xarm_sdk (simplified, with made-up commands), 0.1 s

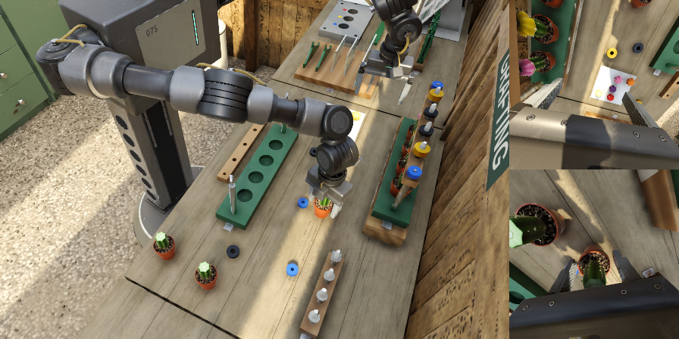R 643 -11 39, 0 0 -100, 99 -15 0, 66. L 613 297 204, 0 0 -100, -96 -28 0, 110. Camera 818 -540 847, -38 49 -78, 79 61 0
right.set_servo_cartesian([642.5, -10.6, 39.0, -179.9, -0.2, 81.5])
right.set_gripper_position(507)
left.set_servo_cartesian([612.8, 297.3, 203.9, -179.9, -0.1, -73.6])
left.set_gripper_position(850)

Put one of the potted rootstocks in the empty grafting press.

right.set_servo_cartesian([642.5, -10.5, 38.8, -180.0, -0.2, 81.5])
right.set_gripper_position(368)
left.set_servo_cartesian([613.0, 297.2, 203.8, -179.9, -0.1, -73.6])
